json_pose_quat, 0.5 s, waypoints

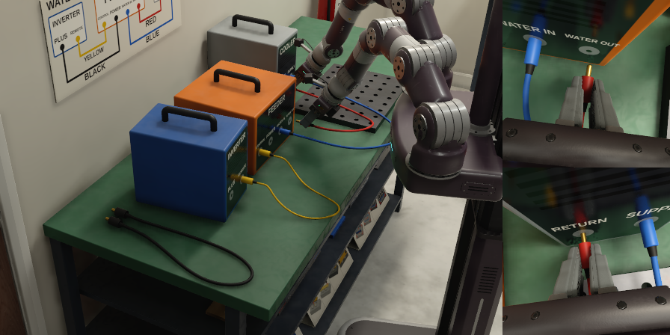R 469 -526 955, 58 -19 -79, -31 -95 0, 14. L 393 -289 957, 54 -18 -83, -31 -95 1, 14. Base. Camera 283 1579 2019, 12 -82 -55, -99 -16 2
{"right": {"position": [0.469, -0.526, 0.955], "rotation": [0.049, 0.934, -0.149, 0.320], "gripper": 0.014}, "left": {"position": [0.393, -0.289, 0.957], "rotation": [0.050, 0.944, -0.148, 0.291], "gripper": 0.014}, "base": [0.000, 0.000, 0.000]}

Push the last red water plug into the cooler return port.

{"right": {"position": [0.474, -0.528, 0.955], "rotation": [0.048, 0.934, -0.149, 0.320], "gripper": 0.000}, "left": {"position": [0.392, -0.289, 0.957], "gripper": 0.000}}
